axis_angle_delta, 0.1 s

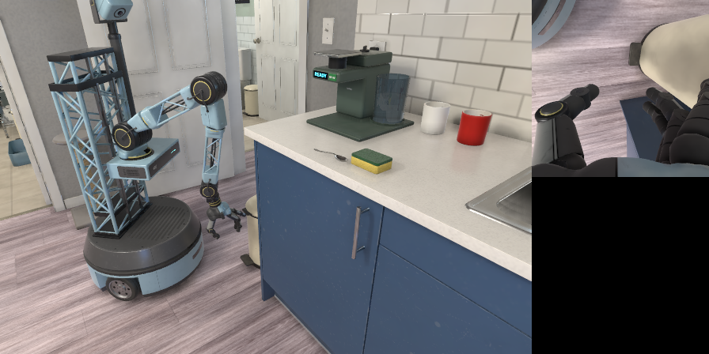R 482 -27 302, 16 14 -98, 76 62 21, 82, tips 0 -49 175, 30 126 155, 0 57 179, -30 56 177. Camera 988 -1391 1319, -18 88 -45, 98 19 -3

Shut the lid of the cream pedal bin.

position: -0.2 -0.1 -0.5; rotation: 0.70 -0.19 -0.69 0.1; thumb: 0.0 0.0 0.0; index: 0.0 0.0 0.1; middle: 0.0 0.0 0.0; ring: 0.0 0.0 0.0
